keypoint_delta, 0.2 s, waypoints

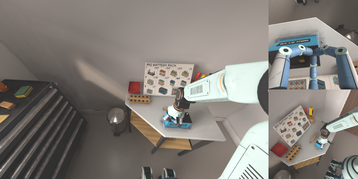R 244 580 276, -1 100 0, -74 0 67, 6, tips 0 -10 132, 9 6 133, -10 6 133. Base. Camera 682, 0 72 69, 100 0 0

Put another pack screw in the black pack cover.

R500503500497500503503500497t500501500i498499498m501499499 B500501500
